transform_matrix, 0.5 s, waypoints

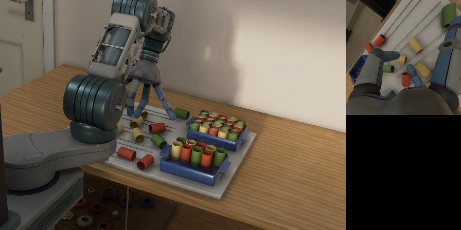R 516 -61 89, -50 0 -87, 87 -1 -50, 32, tips 0 -26 158, 124 0 138, 0 26 158, -124 0 138. Base. Camera -736 -620 764, 85 29 -44, 37 -93 9
matrix: 0.011 0.867 -0.499 0.516 1.000 -0.010 0.005 -0.061 -0.001 -0.499 -0.867 0.089; gripper: 0.032; thumb: 0.000 -0.026 0.158; index: 0.124 0.000 0.138; middle: 0.000 0.026 0.158; ring: -0.124 0.000 0.138
base: 0.000 0.000 0.000

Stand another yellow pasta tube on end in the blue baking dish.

matrix: 0.043 0.820 -0.571 0.515 0.999 -0.035 0.025 -0.016 0.001 -0.572 -0.820 0.074
